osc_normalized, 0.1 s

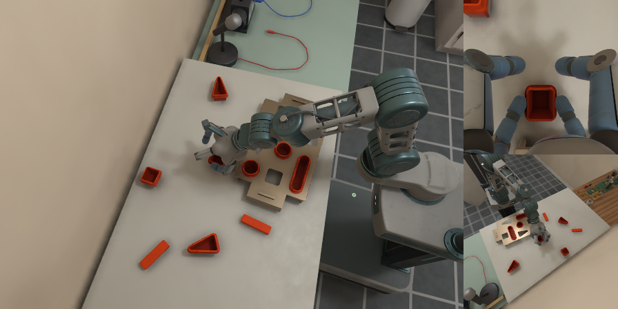R 709 148 67, 56 0 -83, -58 -71 -40, 61, tips 0 -39 157, 38 0 156, 0 41 157, -41 0 157. Base. Camera 522 534 961, 13 -41 -91, -95 -32 1

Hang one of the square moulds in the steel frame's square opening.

[-0.010, -0.014, 0.074, 0.000, -0.001, 0.025, 0.27, 0.000, 0.000, 0.000, 0.000, 0.000, 0.000, 0.000, 0.000, 0.000, 0.000, 0.000, 0.000, 0.000, 0.000, 0.000]
